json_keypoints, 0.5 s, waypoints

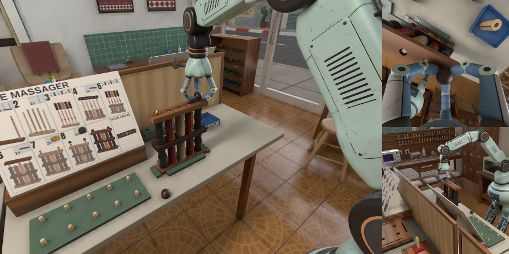R 549 -87 1072, 0 0 -100, -3 -100 0, 25, tips 0 -22 132, 17 9 131, -17 11 131. Base. Camera 31 322 1360, 69 -50 -53, -59 -80 -2
{"arm": {"points": [548.5, -87.1, 1192.2, 549.8, -64.1, 1072.3, 548.3, -109.3, 1072.1], "thumb": [0.0, -22.3, 131.8], "index": [17.1, 9.5, 131.4], "middle": [-17.1, 10.6, 131.2]}, "base": [0.0, 0.0, 0.000]}

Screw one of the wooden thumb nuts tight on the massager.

{"arm": {"points": [546.0, -87.6, 1193.1, 560.9, -81.3, 1073.2, 532.4, -92.2, 1073.0], "thumb": [0.0, -6.6, 121.7], "index": [-2.9, -1.6, 115.2], "middle": [0.3, -2.3, 115.2]}, "base": [-0.1, 0.0, 0.000]}
